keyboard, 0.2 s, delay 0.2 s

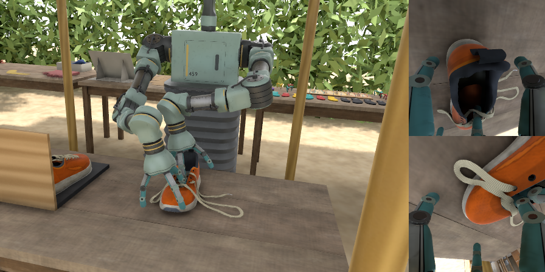R -82 492 882, 29 96 -4, 96 -29 3, 142, tips 0 -82 146, 66 40 148, -71 41 146. L -31 485 1043, 28 96 -7, 90 -23 38, 142, tips 0 82 147, 71 -41 146, -68 -38 148. Base. Camera 535, 1 32 95, 100 -5 0

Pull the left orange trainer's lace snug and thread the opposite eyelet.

R> a2 r2 w1 j2 index 2 1 0 L> a2 r2 w1 j2 middle -1 -1 -1
